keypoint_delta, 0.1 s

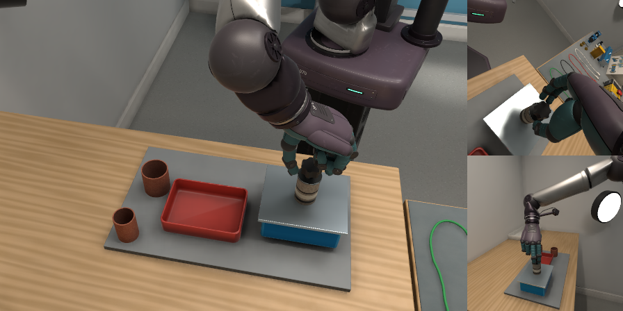R 124 465 427, -1 100 1, 99 1 16, 38, tips 15 20 124, 24 73 125, 6 73 125, -10 41 63, -21 39 59. Camera 609, 1 72 69, 100 -2 0

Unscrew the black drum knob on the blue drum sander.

R498499500506501542500500459t501500500i500500500m500500500r500500502l501500501
